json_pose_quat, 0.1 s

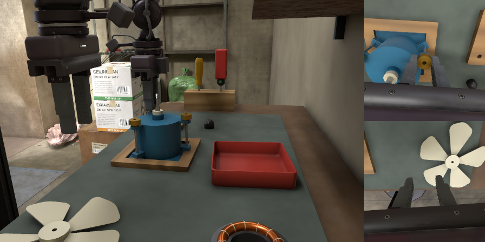R 411 -237 1014, 0 1 -100, 6 -100 -1, 37. L 426 61 968, 1 0 -100, 3 100 0, 22. Base. Camera 656 -604 1131, -22 93 -29, 98 22 -3
{"right": {"position": [0.411, -0.237, 1.014], "rotation": [0.004, -1.000, -0.028, 0.000], "gripper": 0.037}, "left": {"position": [0.426, 0.061, 0.968], "rotation": [0.003, 0.016, 1.000, 0.001], "gripper": 0.022}, "base": [0.000, 0.000, 0.000]}

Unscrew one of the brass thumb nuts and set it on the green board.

{"left": {"rotation": [0.002, -0.220, 0.975, -0.001], "gripper": 0.000}}
